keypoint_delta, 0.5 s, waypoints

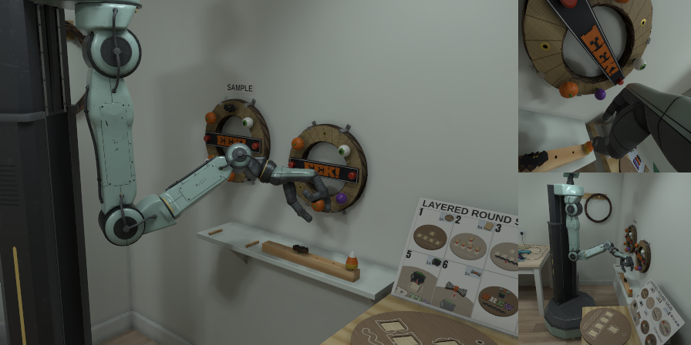R 164 398 1298, 49 85 -19, 87 -46 17, 24, tips 20 26 148, 20 86 150, 8 52 90, -14 49 80. Camera 566, 0 22 98, 100 -1 0

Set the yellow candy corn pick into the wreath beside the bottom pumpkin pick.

R598596493453459397457495416t501500500i500499500m499500500r500500500
